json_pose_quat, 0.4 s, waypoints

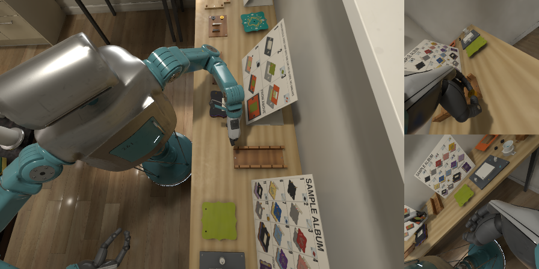R 359 -239 1062, -44 84 -33, 75 15 -64, 13, tips 15 33 125, 21 61 126, 4 61 126. L 348 306 912, 0 0 -100, -83 56 0, 7, tips 18 -31 106, 18 -61 108, 6 -45 63. Base. Camera 479 72 1718, -27 17 -95, 68 73 -6
{"right": {"position": [0.359, -0.239, 1.062], "rotation": [0.572, -0.645, -0.497, -0.099], "gripper": 0.013, "thumb": [0.015, 0.033, 0.125], "index": [0.021, 0.061, 0.126], "middle": [0.004, 0.061, 0.126]}, "left": {"position": [0.348, 0.306, 0.912], "rotation": [0.001, 0.469, -0.883, 0.001], "gripper": 0.007, "thumb": [0.018, -0.031, 0.106], "index": [0.018, -0.061, 0.108], "middle": [0.006, -0.045, 0.063]}, "base": [0.000, 0.000, 0.000]}

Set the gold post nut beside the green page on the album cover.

{"right": {"position": [0.359, -0.238, 1.062], "thumb": [0.015, 0.032, 0.124], "middle": [0.004, 0.061, 0.125]}, "left": {"position": [0.349, 0.306, 0.912], "gripper": 0.000, "thumb": [0.018, -0.037, 0.103], "index": [0.020, -0.052, 0.103]}, "base": [-0.004, 0.003, 0.208]}
